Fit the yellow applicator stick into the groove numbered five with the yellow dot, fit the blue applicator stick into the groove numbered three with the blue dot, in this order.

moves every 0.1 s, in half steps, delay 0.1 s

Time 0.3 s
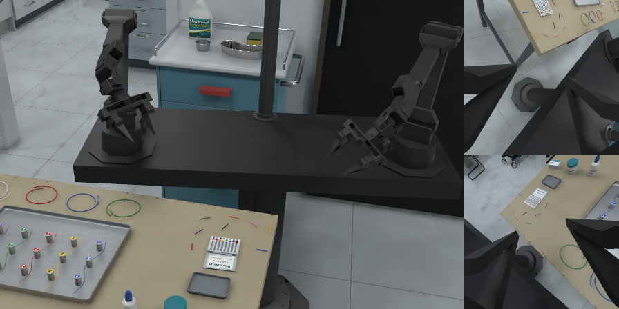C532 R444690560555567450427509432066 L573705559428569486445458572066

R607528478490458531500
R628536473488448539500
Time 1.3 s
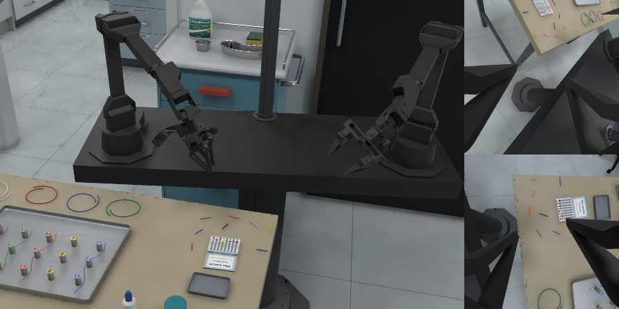C532 R492710552536590477506473404066 L573705559428569486445458572066

R632554469472408553500
R625552468471404554500
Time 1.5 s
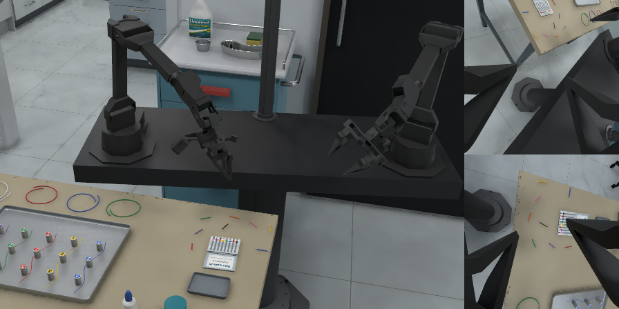C532 R502716550528594479533470411066 L573705559428569486445458572066

R615552467469404555500
R604550468466404554500
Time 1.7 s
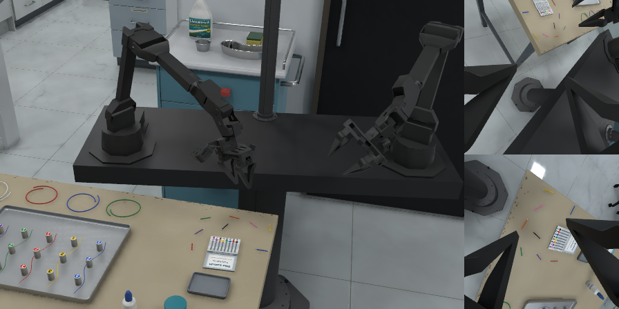C532 R512721548519596479561471426066 L573705559428569486445458572066

R592548471465404552500
R577542474467410547500
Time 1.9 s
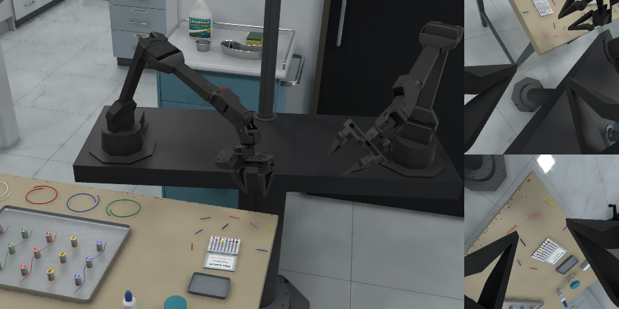C532 R519727545510596475582477448066 L573705559429569486445458572066

R562536479468420541500
R545524481472434532500
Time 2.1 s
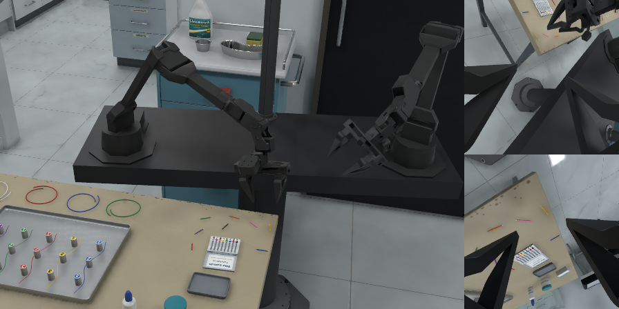C532 R525732544505595469595487473066 L573705559429569486445458572066

R532514484477450525500
R524502486483466514500
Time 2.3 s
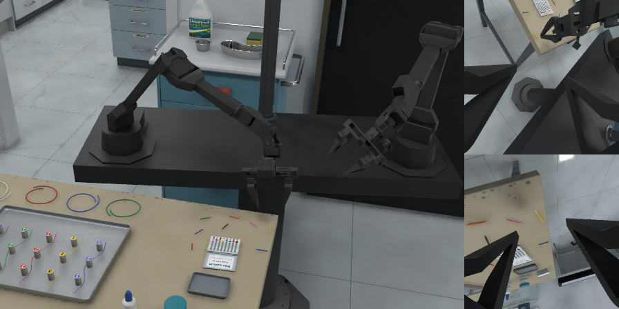C532 R528735543501593463600495492066 L573705559429569486445458572066

hold
R514486492493492499500
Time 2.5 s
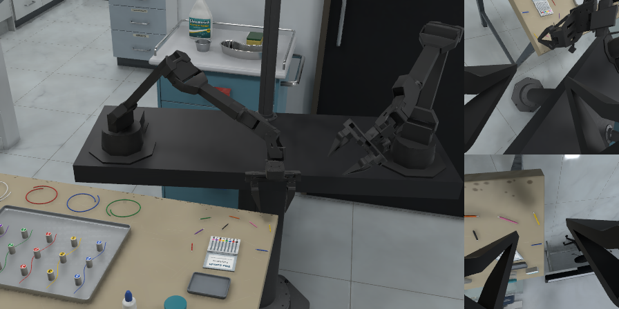C532 R529737543500592460600501501066 L573705559429569486445458572066

R512482493
hold
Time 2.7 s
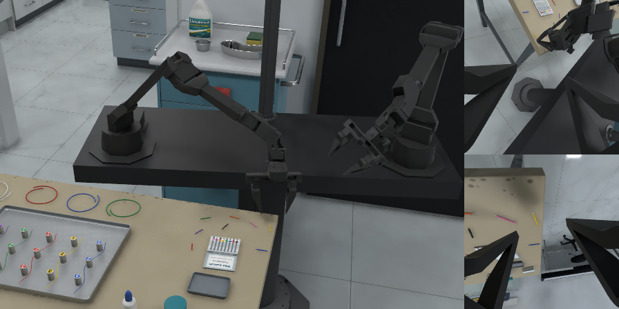C532 R529737542500591459600501503066 L573705559429569486445458572066

hold
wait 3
R504494484497498499468
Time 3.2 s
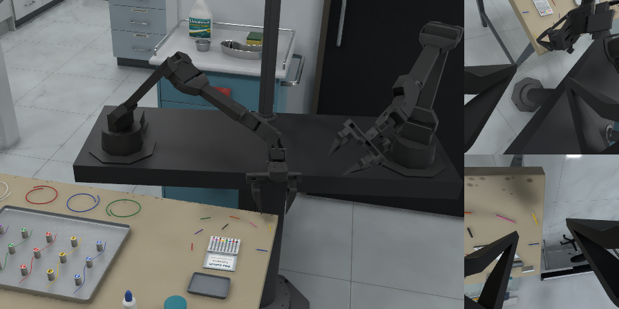C532 R529737542500591459600501503066 L573705559429569486445458572066

R499506473498500501460
R491518464498502501461
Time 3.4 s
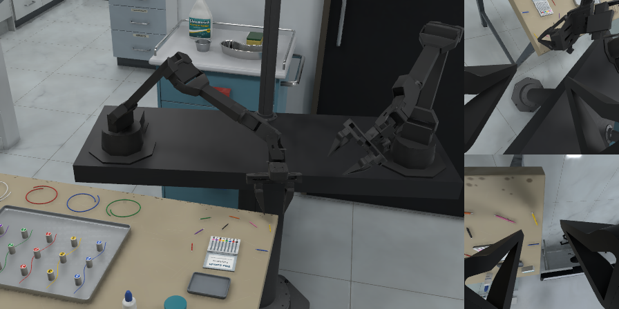C532 R529738542499591459600502504027 L573705559429569486445458572066

R484520461
R489520465
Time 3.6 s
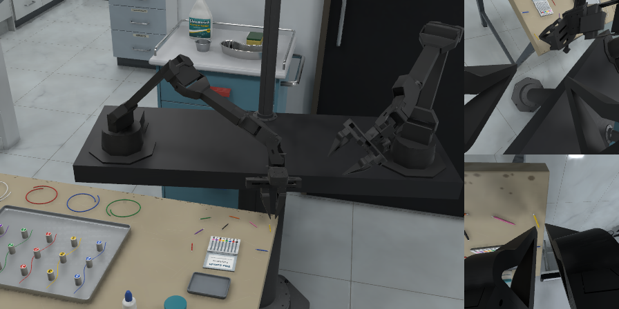C532 R527741539498592460600503502012 L573705559429569486445458572066

R496518477
R500518488
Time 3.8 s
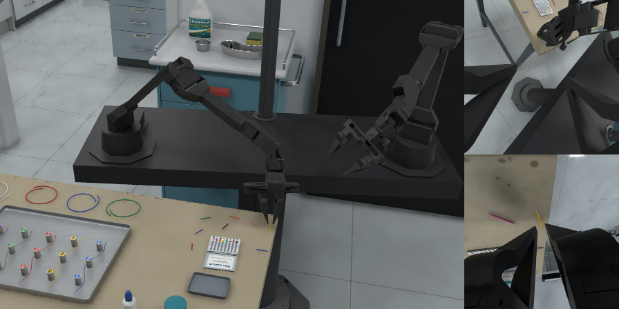C532 R526744537498591459600503502012 L573705559429569486445458572066

R501514495
R501506495
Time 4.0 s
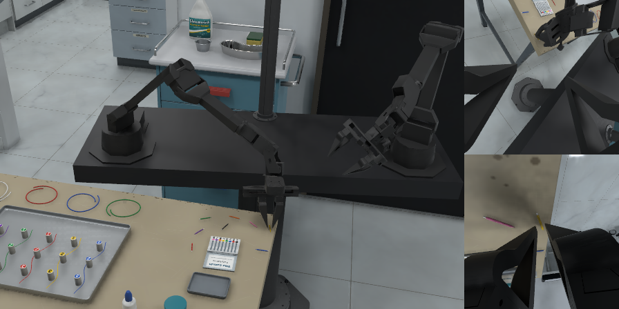C532 R526746537498591459600503502012 L573705559429569486445458572066

hold
hold
R503486494498500497500
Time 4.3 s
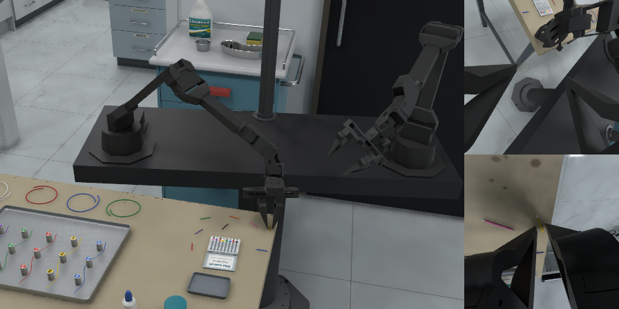C532 R526746537498591459600503502013 L573705559429569486445458572066

R505476493497500495500
R506474494
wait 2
R505474493497500495494
hold
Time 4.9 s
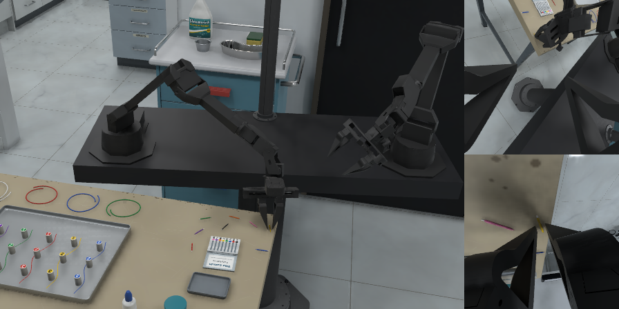C532 R526746537498591459600503502004 L573705559429569486445458572066

hold
hold
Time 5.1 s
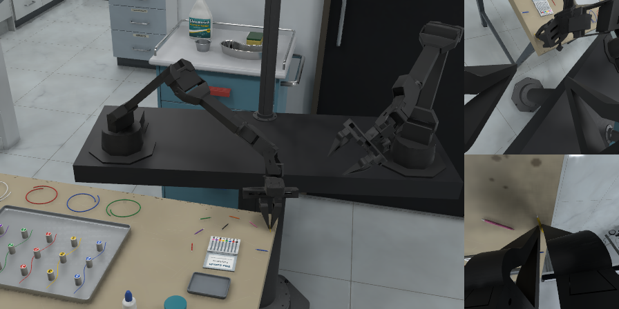C532 R526746537498591459600503502004 L573705559429569486445458572066

R506474494497500495495
hold
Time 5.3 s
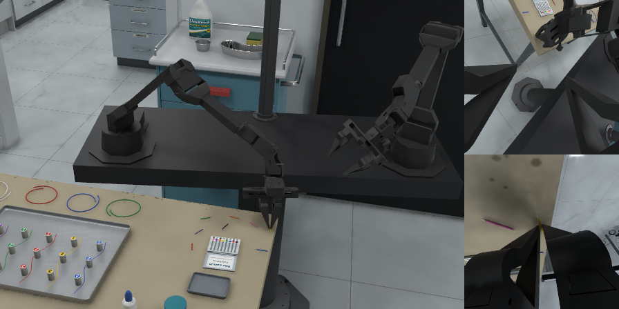C532 R526746537498591459600503502002 L573705559429569486445458572066

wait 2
R509454492495500491500
R512434489493500488500
R500420484493504488500
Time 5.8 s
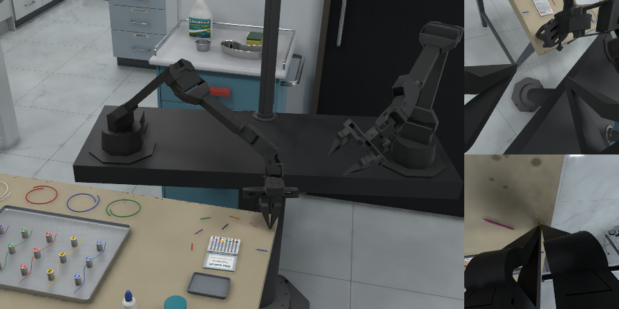C532 R526746537499591459600503502002 L573705559429569486445458572066

R484408477494508490500
R454412464496512493500
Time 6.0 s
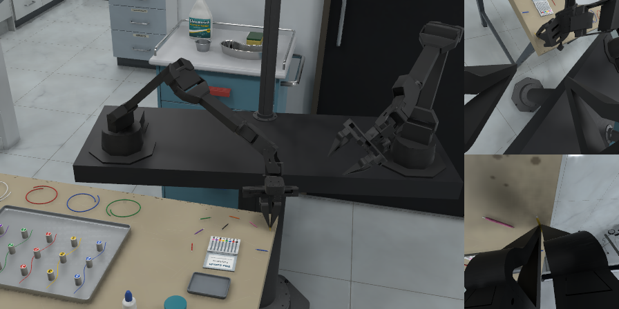C532 R526743537500591458600501502002 L573705559429569486445458572066

R427422452496516498500
R407434445497516499500
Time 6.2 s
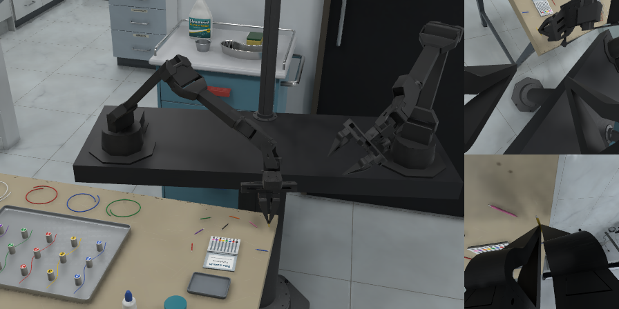C532 R523739535498591459600501499002 L573705559429569486445458572066

R398446443497516499500
R398458446497514499500
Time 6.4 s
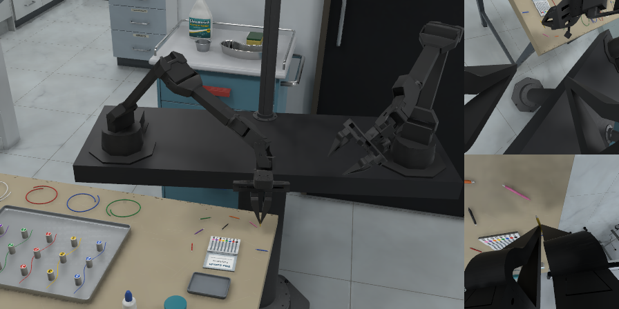C532 R515737531495591459600503494002 L573705559429569486445458572066

R402470445496512498500
R415478447496512498500
